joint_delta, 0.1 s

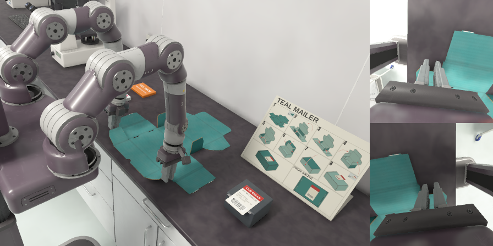R joints -2 47 26 98 -11 17 -79, 388 -190 44, -13 -6 -99, -99 -3 13, 16. L joints -1 46 27 96 -11 19 -80, 389 195 44, -14 7 -99, 99 -3 -15, 16. Torso joints 781. Base. Camera -147 -770 838, 59 58 -57, 75 -66 10

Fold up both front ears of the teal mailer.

R495469483528656517356501 L495471483526639519372501 T499 B500500500
